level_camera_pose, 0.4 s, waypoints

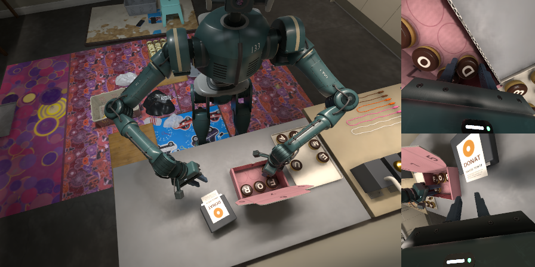R -16 785 203, 57 82 -7, -79 52 -33, 30. L 303 915 294, 0 100 1, 57 -1 82, 49. Base. Camera 946, -2 88 48, 100 2 0
R496696301557582493421552467030 L576729324500600501557499582049 B500500500

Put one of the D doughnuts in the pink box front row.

L576731323500600500557499582062
